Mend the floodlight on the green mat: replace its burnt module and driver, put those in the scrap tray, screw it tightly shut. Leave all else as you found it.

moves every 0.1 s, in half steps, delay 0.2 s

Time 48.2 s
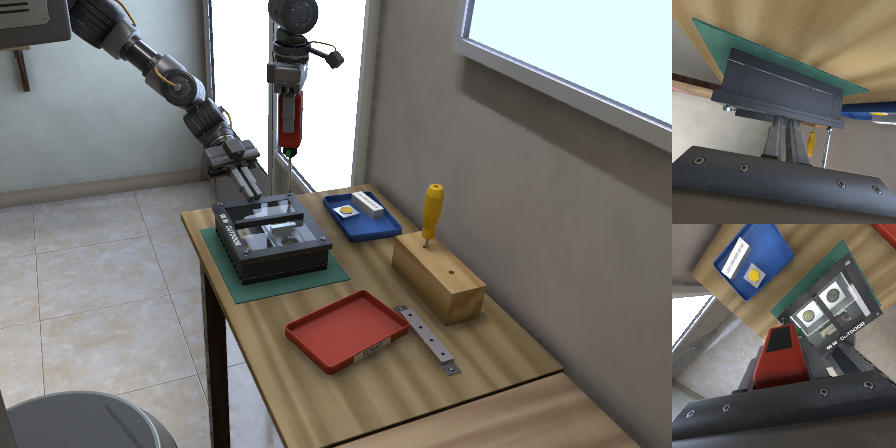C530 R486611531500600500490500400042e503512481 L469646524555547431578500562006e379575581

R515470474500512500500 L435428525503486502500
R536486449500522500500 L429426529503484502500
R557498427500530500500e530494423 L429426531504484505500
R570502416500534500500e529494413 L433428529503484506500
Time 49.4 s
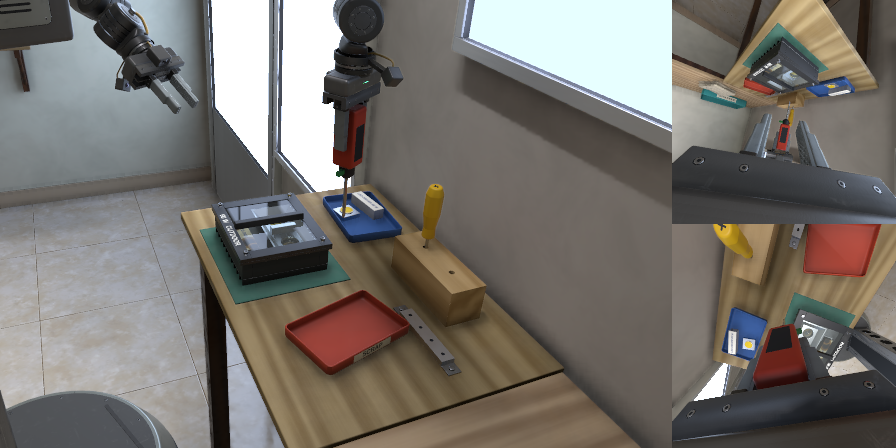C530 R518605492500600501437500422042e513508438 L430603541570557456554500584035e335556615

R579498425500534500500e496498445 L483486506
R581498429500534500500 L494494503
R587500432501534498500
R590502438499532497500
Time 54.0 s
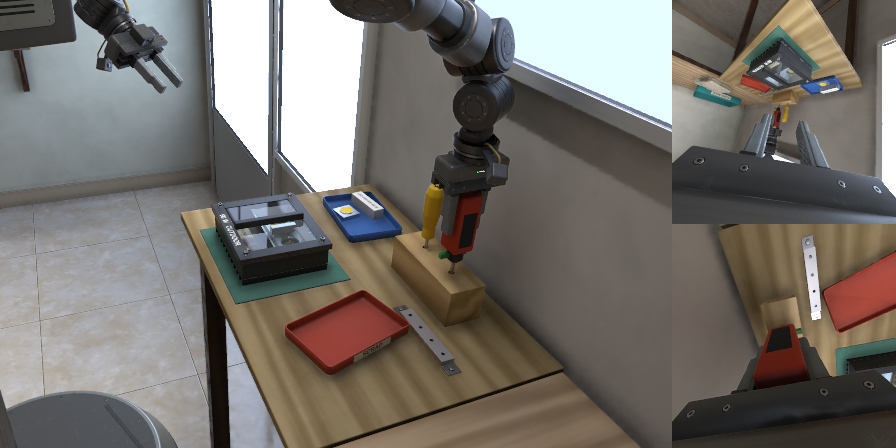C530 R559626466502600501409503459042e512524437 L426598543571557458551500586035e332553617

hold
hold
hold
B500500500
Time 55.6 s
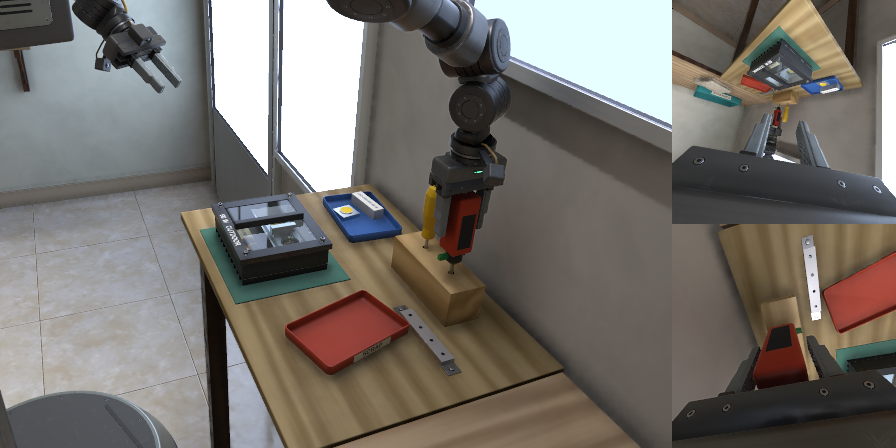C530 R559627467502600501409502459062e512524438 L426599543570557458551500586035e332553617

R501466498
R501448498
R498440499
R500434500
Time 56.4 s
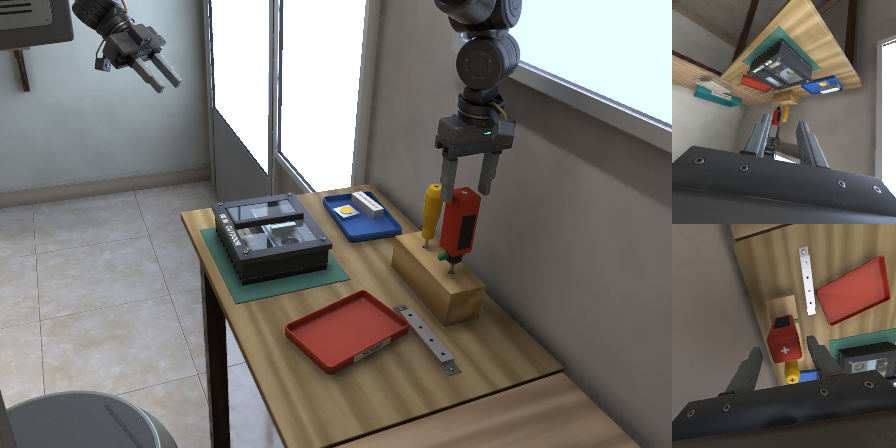C530 R559608466502600501409502459062e513513431 L426599543570557458551500586035e332553617

R471482511500478500500
R459498516500468500500
R453506517500462500460
R451510521500460500500e498490492
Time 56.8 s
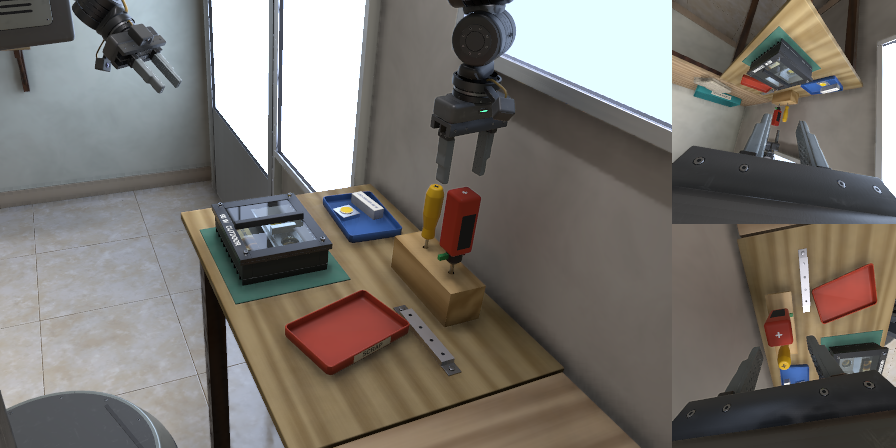C530 R554603468501600501415502447062e512509428 L426599543570557458551500586035e332553617

R451512523500460500500
R449512522497460501500
R450510520499460502500
R451510518499460502500
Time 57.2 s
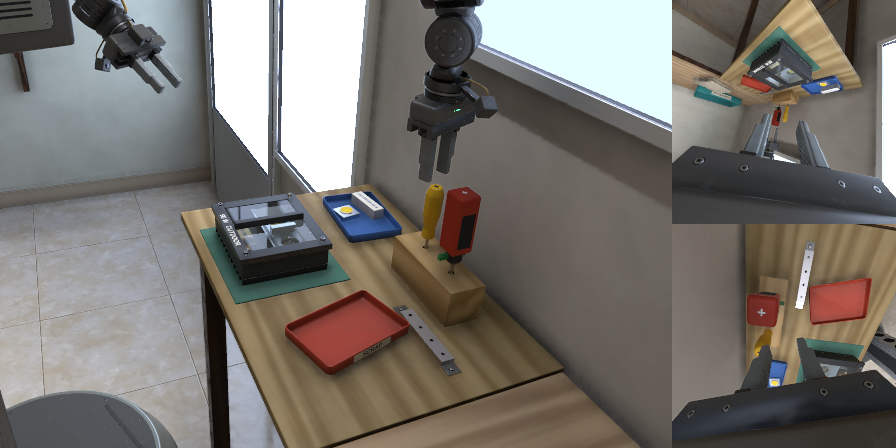C530 R544605473501600501434502425022e512508427 L426598543571557458551500586035e332553618

R451512518500460500500
R450512520500462500500
R450512520500460500500
R451510521499460502500
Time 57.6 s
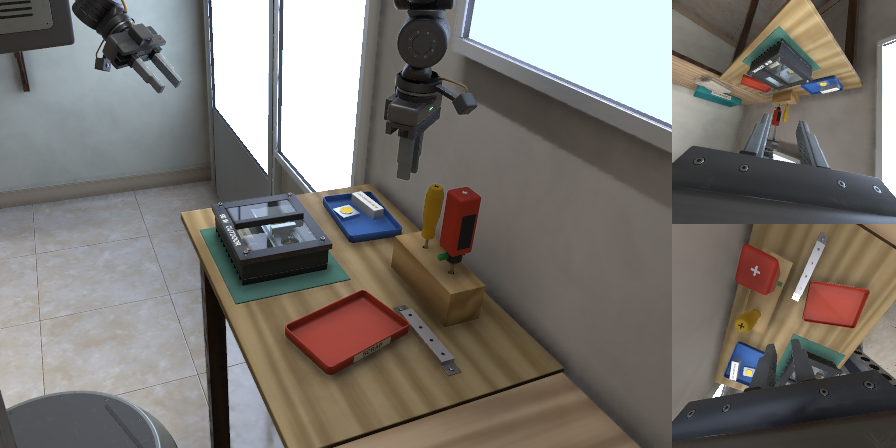C530 R534608477501600501458501409022e512508427 L426598543570557458551500586035e332553618

R451512521499460502500
R450512520500460500500
R450512520500460500500
R450510520500460500500e502514513
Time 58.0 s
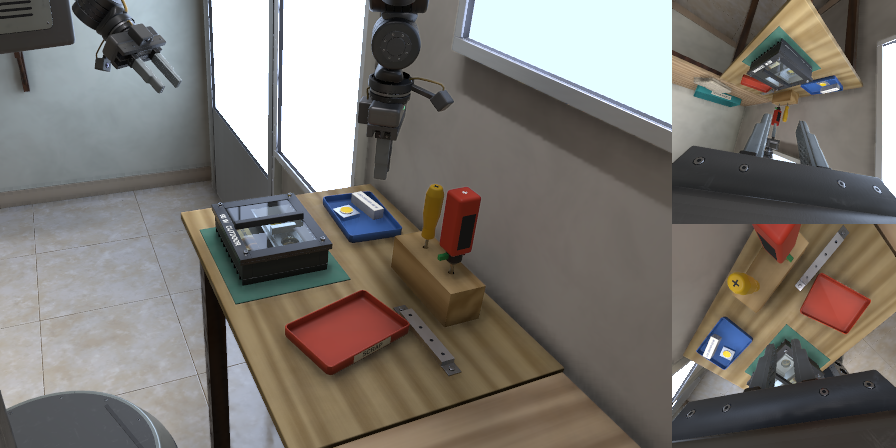C530 R524610481501600500485500401022e513508430 L426599543570557458551500586035e332553618

R451510521500460500500e501512519
R450512520499460502500e503510520
R450512520499462502500e501506526
R455510518500464500500
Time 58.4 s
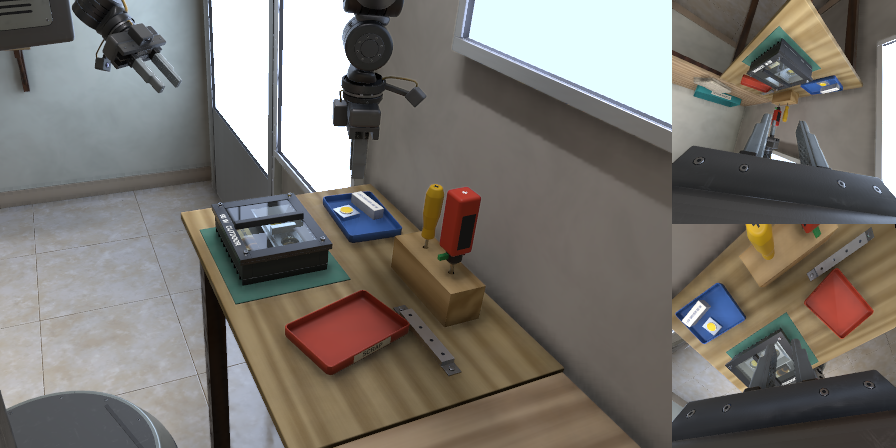C530 R513612485500600500514500401022e513510433 L426599543570557458551500586035e332553617

R458510518500466500500
R468508512500474500500
R479504509500482500500
R488502505
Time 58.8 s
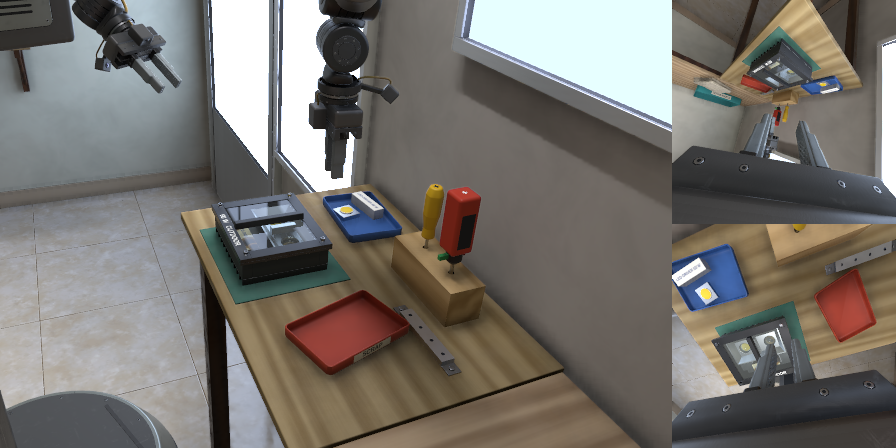C530 R505614488500600500536500407022e513511438 L426599543570557458551500586035e332553617

hold
hold
hold
hold
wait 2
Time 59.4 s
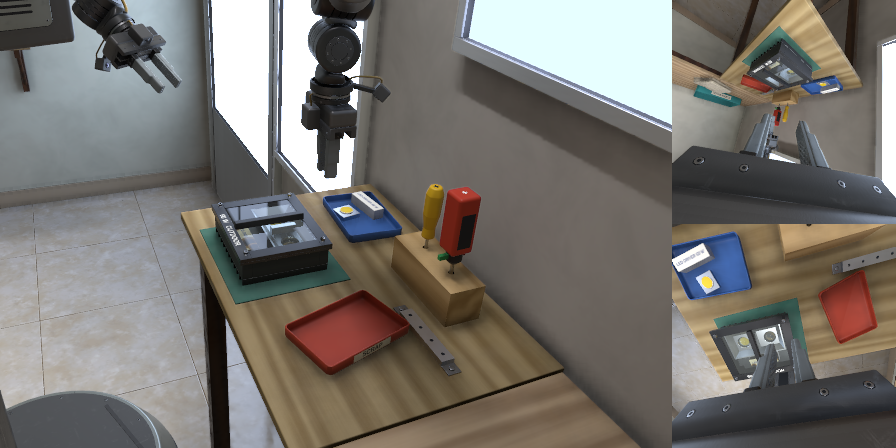C530 R504615489500600500540500408022e513512439 L426599543570557458551500586035e332553617

R503500499
hold
R500500500
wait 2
R500504500 L500504500
R500514500e500512500 L500514500e500512500
R500528500e500528500 L500528500e502528501
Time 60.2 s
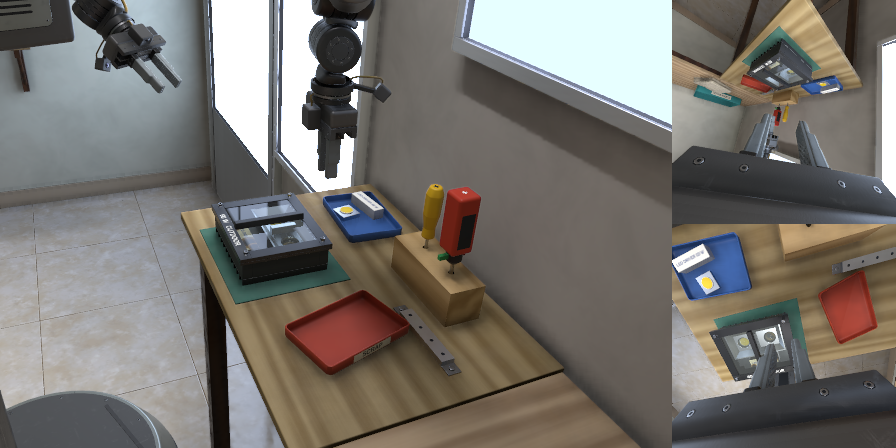C530 R504615489500600500540500408022e513512439 L426599543570557458551500586035e332553617

R500542500e500542500 L500542500e502544501
R500554500e500552500 L500552500e499552497
R500560500e501556503 L500560500e496556495
R500552500e499550502 L500554500e497550496
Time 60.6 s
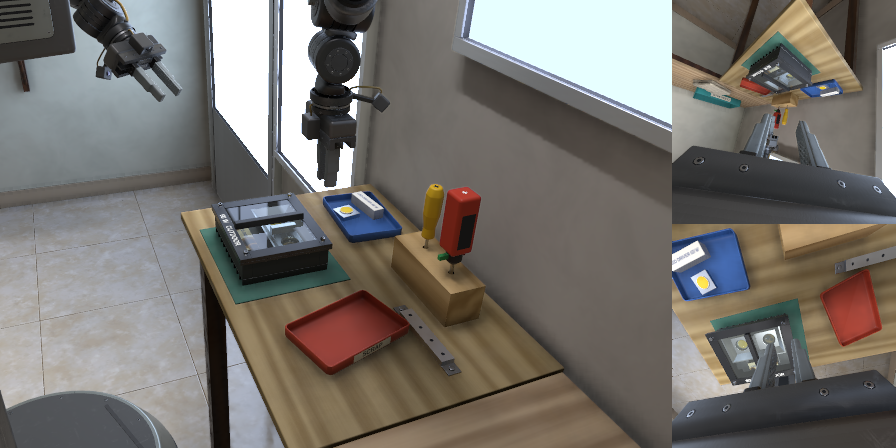C530 R504621489500600500540500408022e513520439 L426605543570557458551500586035e332561617

R500544500e500542500 L500544500e500544500
R498542499e500544500 L498544499e500544500
R498542499e500544500 L498544499e500544500
R500540500e500542500 L500542500e500542500
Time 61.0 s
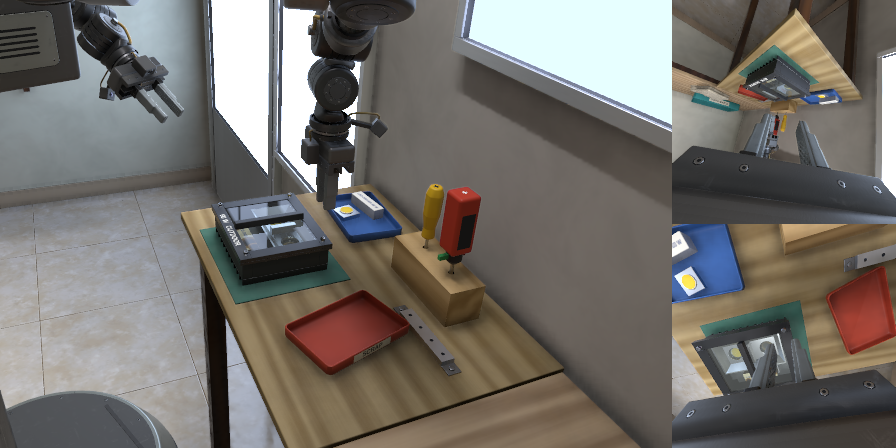C530 R504632489500600500540500408022e513529440 L426616543571557458551500586035e332571617

R500540500e500540500 L500538500e502540501
R500542500e500542500 L500540500e502542501
R500536500e501540498 L500536500e503540504
R500524500e499530497 L500526500e503530504
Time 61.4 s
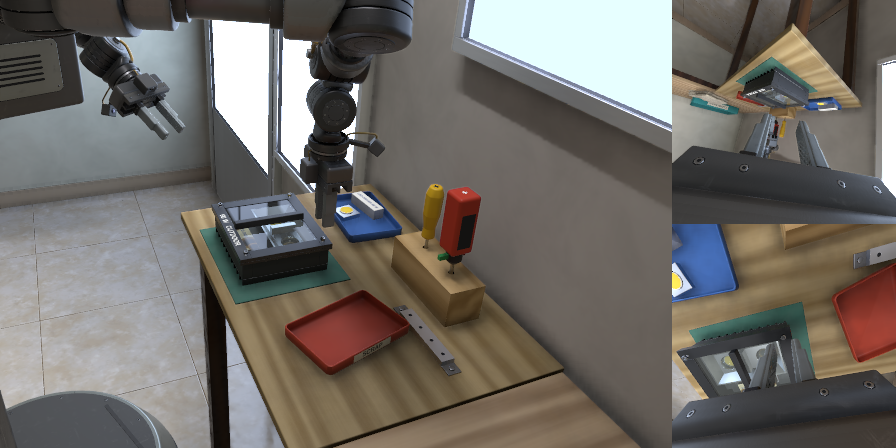C530 R504641489500600500540500408022e513538440 L426625543570557458551500586035e332580617

hold
hold
hold
hold
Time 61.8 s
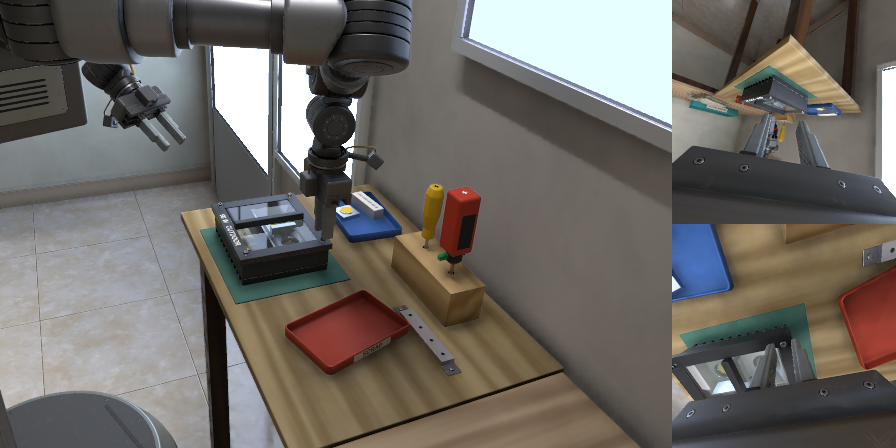C530 R504645489500600500540500408022e513542439 L426629543570557458551500586035e332583617

R500502500
hold
hold
hold
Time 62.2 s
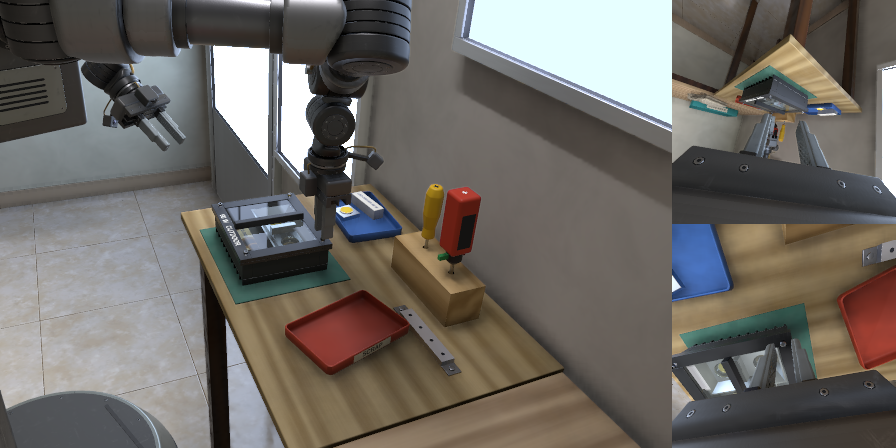C530 R504645489500600500540500408022e513542439 L426629543570557458551500586035e332583617

hold
R500514500
R499526502499500502485
R497522501
hold
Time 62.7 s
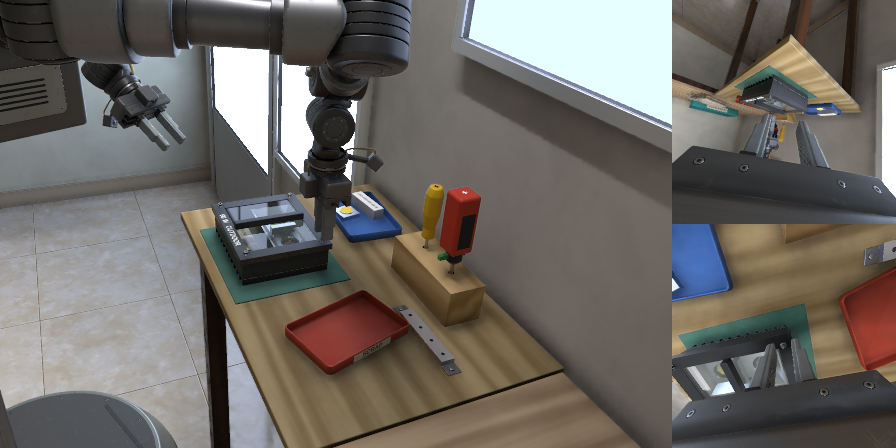C530 R504648489500600499540500408022e513544440 L426629543570557458551500586035e332583617

hold
hold
R500500500
hold
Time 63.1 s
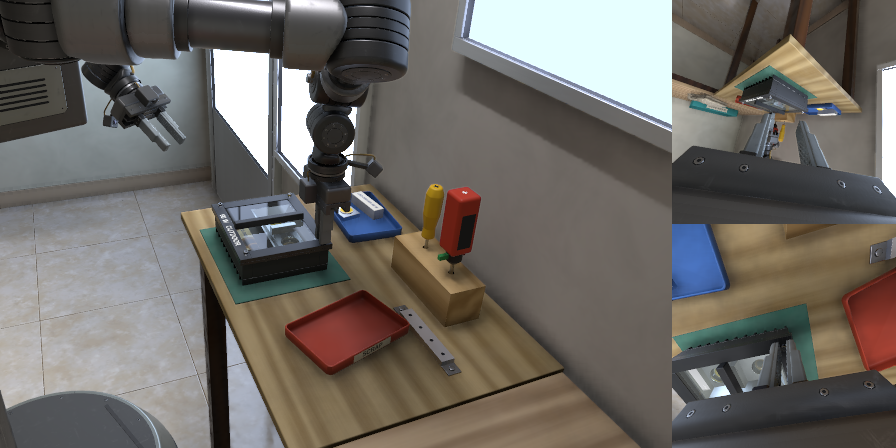C530 R504649489500600500540500408008e513544440 L426629543570557458551500586035e332583617

hold
R500486500
R500470500
R500458500
R500460496
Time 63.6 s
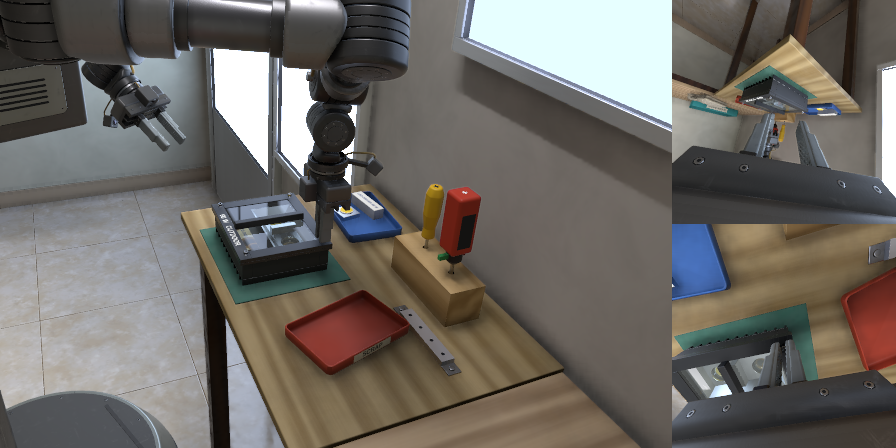C530 R504645489500600499540500408008e513543440 L426629543570557458551500586035e332583617

R510474471
R521490443
R532506415
R539518403
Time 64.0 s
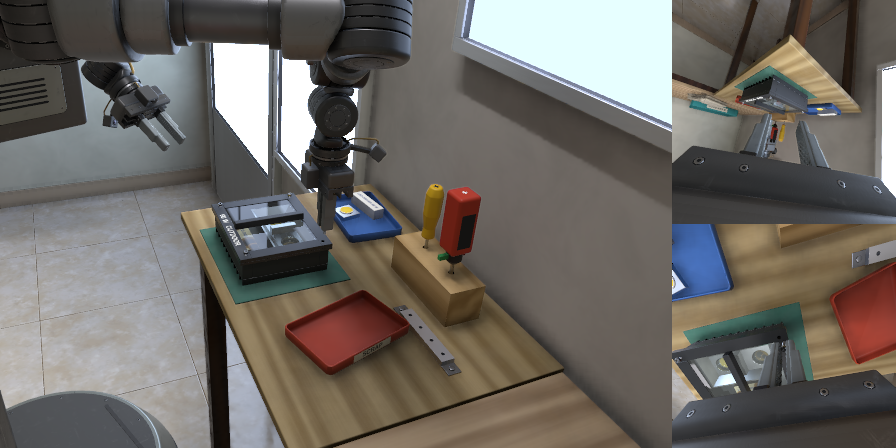C530 R506640482500600499540500408008e513539432 L426629543571557458551500586035e332583617

R545524399
R554524404
R562522411 L499500502
R571522414
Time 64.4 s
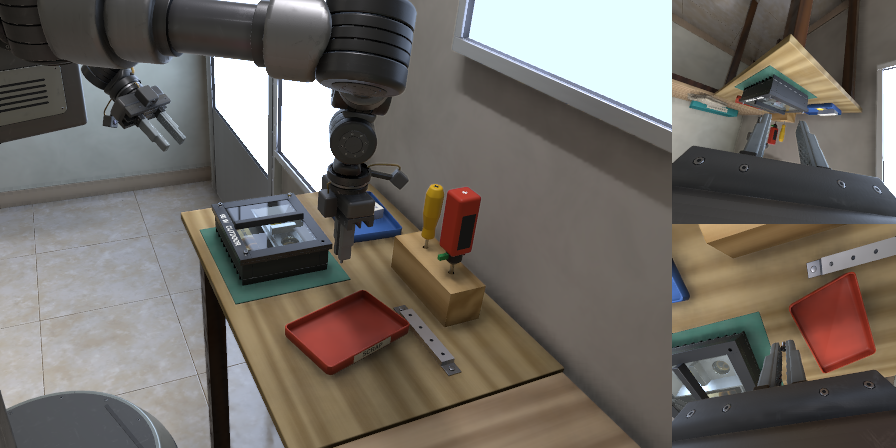C530 R516645462499600500540500408008e510542413 L426629543570557458551500586035e332583617

R577522420
R582522424501500498500e486520464
R584522428e489522475
R585520431e497514494
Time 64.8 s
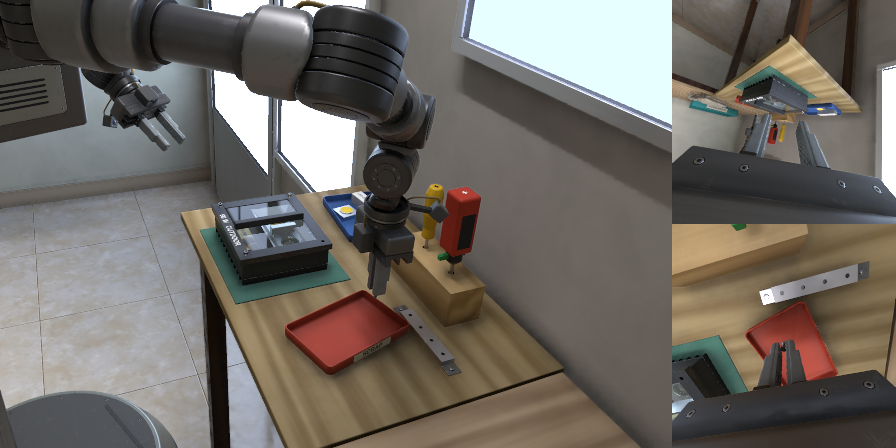C530 R532650445499600500540500408008e506545403 L426629543570557458551500586035e332583617

R583518439e505508512
R573516447e508514518
R557512461e508516518
R539508471e507512516
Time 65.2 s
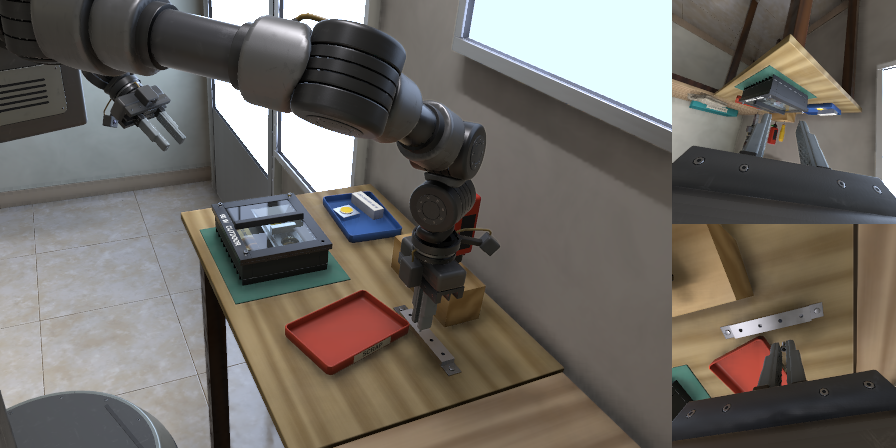C530 R548653433499600500540500408008e507548404 L426629543570557458551500586035e332583617

R521502487e507500513
Re501500503
R502498501
hold
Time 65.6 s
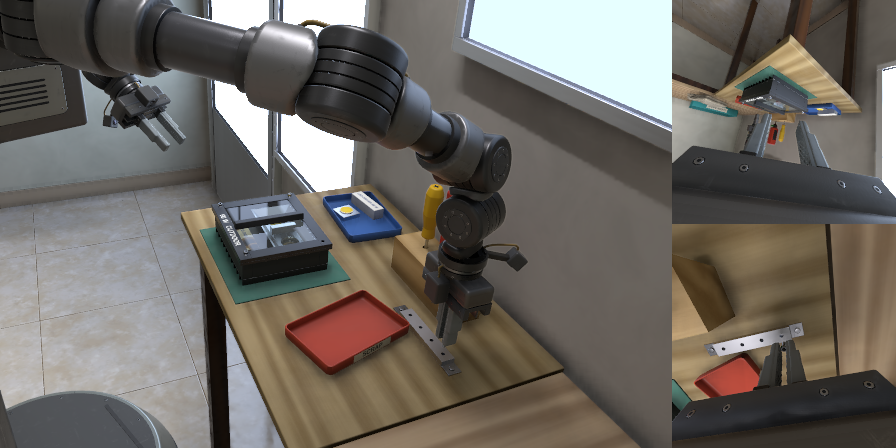C530 R552654431500600500540500408008e507549406 L426629543570557458551500586035e332583617

R500500500
hold
hold
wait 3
R501510503
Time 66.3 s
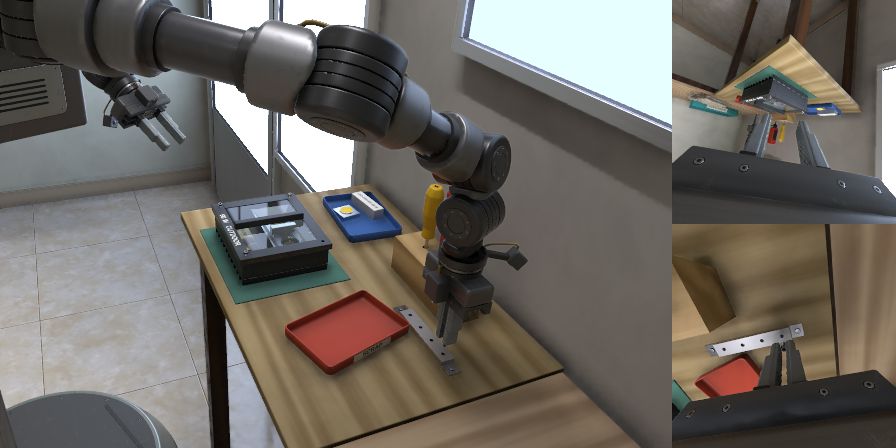C530 R552654431500600500540500408008e507549406 L426629543570557458551500586035e332583617

R502518505
R502520505
R503516504
R501514503
R499512502
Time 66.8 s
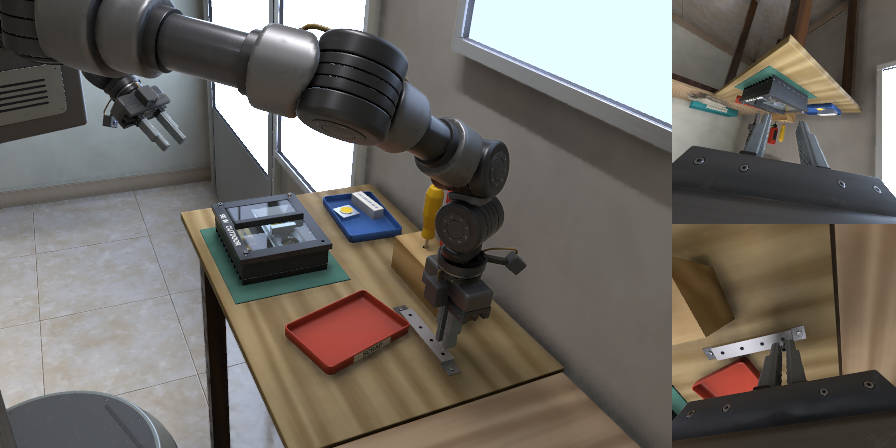C530 R553657431500600500540500408008e508551409 L426629543570557458551500586035e332583617

hold
hold
hold
R500506500
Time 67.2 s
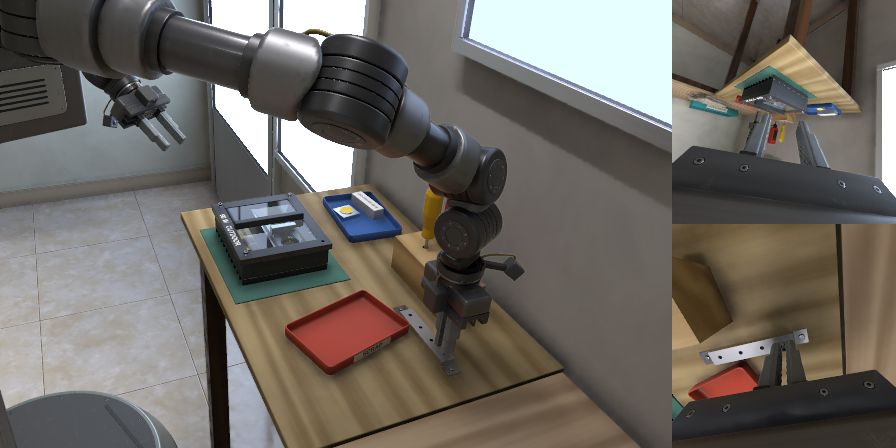C530 R552659432500600500540500408008e508552409 L426629543570557458551500586035e332583617

R500510500
R500508500
R500504500
hold
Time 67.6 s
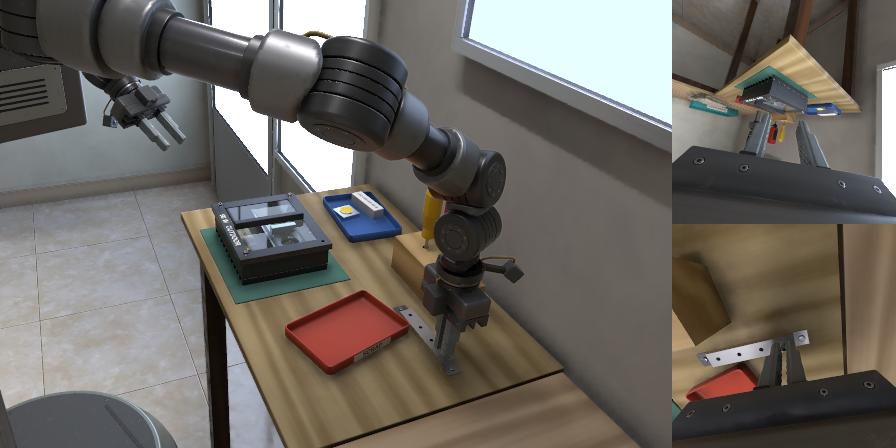C530 R553661432500600500540500408008e508553410 L426629543570557458551500586035e332583617

hold
R500500500500500500512
hold
hold
hold
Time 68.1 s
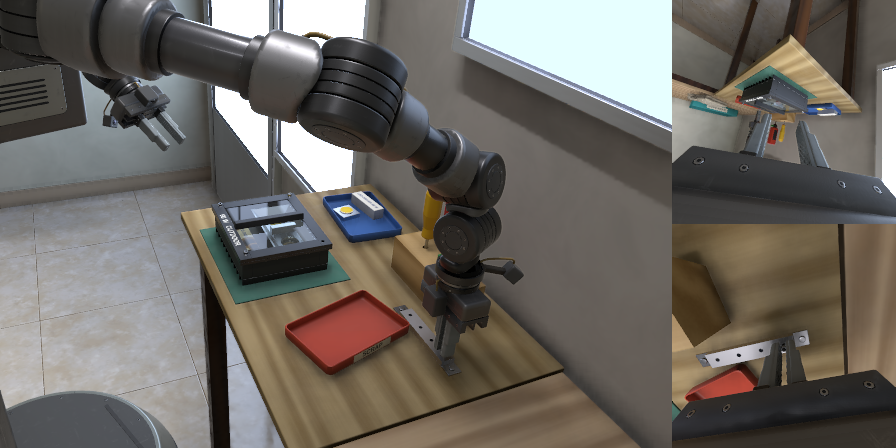C530 R553661432500600500540500408020e508553410 L426629543570557458551500586035e332583617

hold
hold
hold
hold
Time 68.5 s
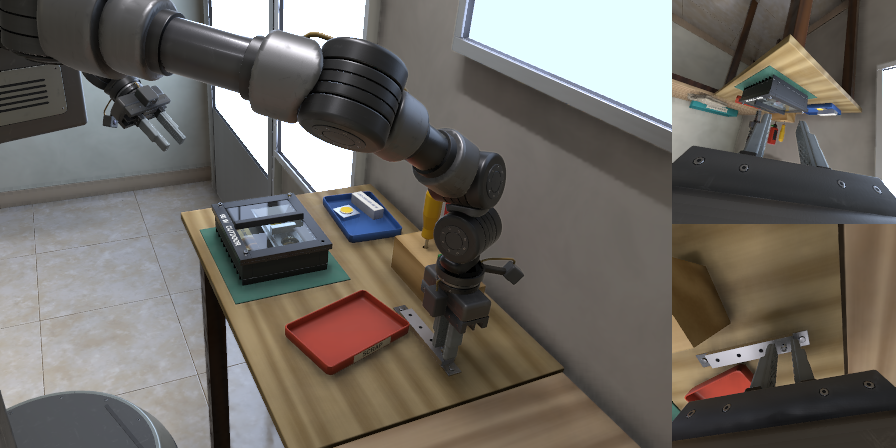C530 R553661432500600500540500408020e508553410 L426629543570557458551500586035e332583617

hold
R498486499
R495472502
R473466515
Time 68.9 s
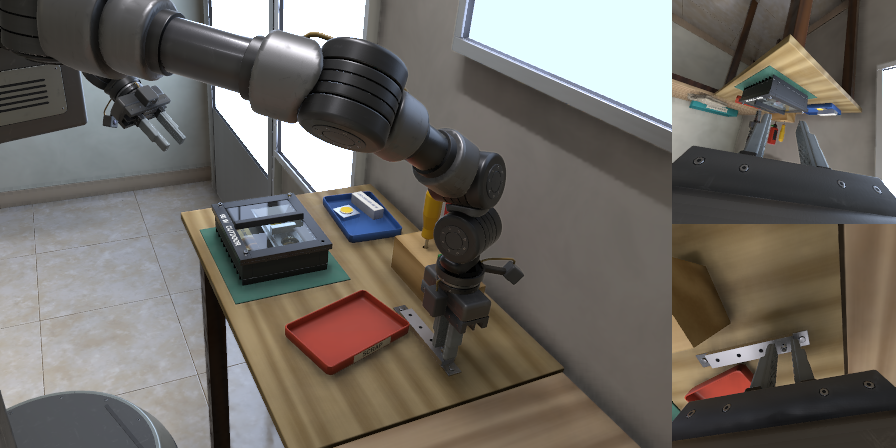C530 R552659432500600500540500408020e508553410 L426629543570557458551500586035e332583617

R445470529
R418474543
R404480549500500500503
R397484552
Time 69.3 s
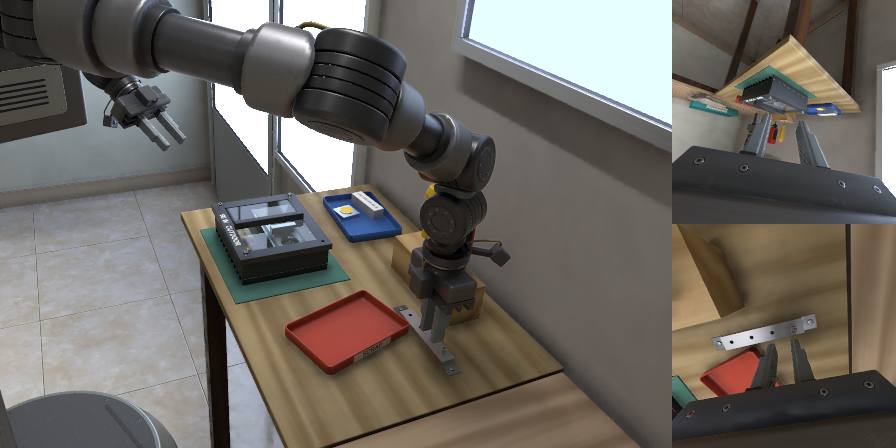C530 R543654437500600500540500408020e506549403 L426629543570557458551500586035e332583617

R396486554e498492495
R398486555e503490504
R397484557
R393486555
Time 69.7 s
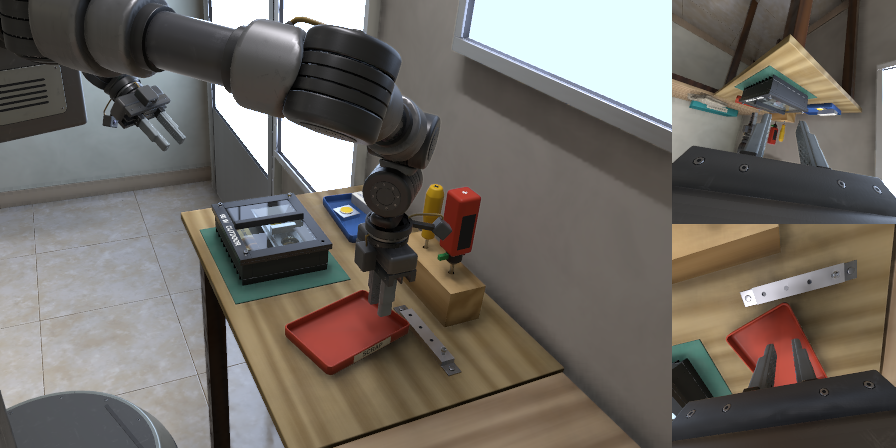C530 R519651449501600500539500408023e505547400 L426629543570557458551500586035e332583617

R395484556
R397486552
R399486553e522498567
R396486554e524500584
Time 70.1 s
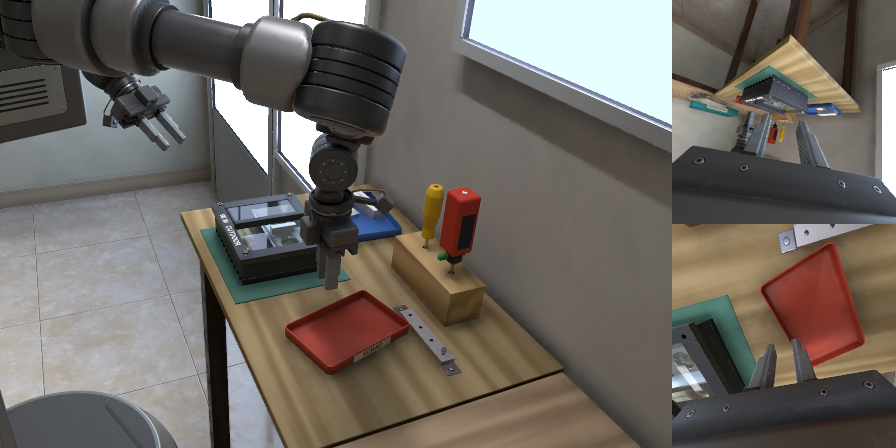C530 R498647460501600500540500408023e508548407 L426629543570557458551500586035e332583617

R398484555
R403486551
R414490543
R436498533
